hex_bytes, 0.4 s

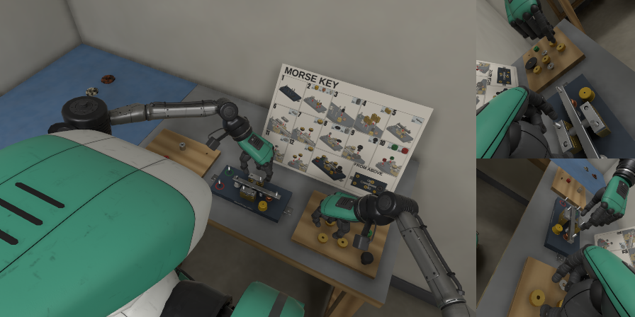R 230 772 417, 0 100 0, -77 0 64, 20, tips 15 22 125, 15 71 125, 6 43 74, -10 40 66, -21 39 59. L 58 783 596, 0 100 0, -88 0 47, 32, tips 15 -15 124, 15 -79 126, 6 -44 74, -10 -40 64, -22 -39 58. Base. Camera 849, 0 77 64, 100 -1 0

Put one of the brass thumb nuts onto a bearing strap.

7FF7FC81B800800800C9B8008008008008008008008008008008008008008008007FA8FD629800800800A9880080080080080080080080080080080181D80B801813800800800
